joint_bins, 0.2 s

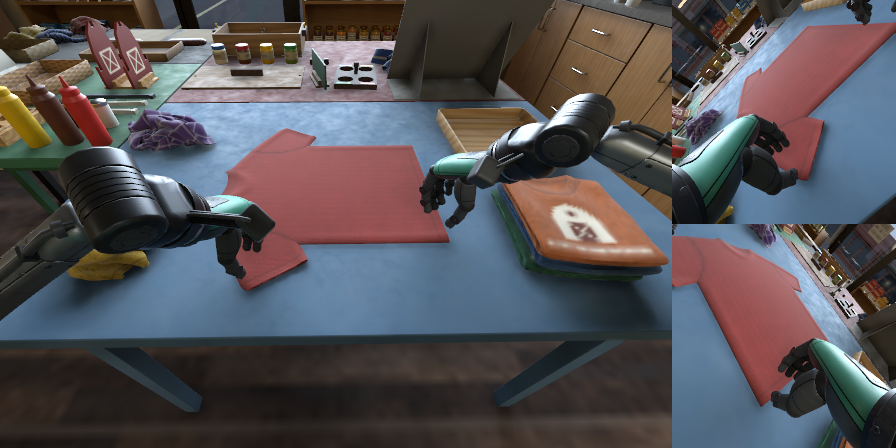R joints 82 62 -65 112 71 -63 18, 563 -182 44, 1 -1 -100, 85 52 0, 30, tips 15 24 124, 21 69 126, 4 69 126, -12 70 122, -28 72 109. L joints 52 49 -37 136 41 -94 48, 468 134 42, -1 -1 -100, -99 17 1, 35, tips 15 -22 124, 21 -72 125, 4 -72 125, -12 -73 122, -27 -75 109. Torso joints 142. Base. Head 0 30. Camera 205 0 379, 70 0 -71, 0 -100 0

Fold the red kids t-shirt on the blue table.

127 130 128 128 129 130 125 79 128 128 128 128 128 128 128 128 128 128 128 128 128 128 128 126 128 125 128 123 131 127 93 128 128 128 128 128 128 128 128 128 128 128 128 128 128 128 128 128 128 128 128 128
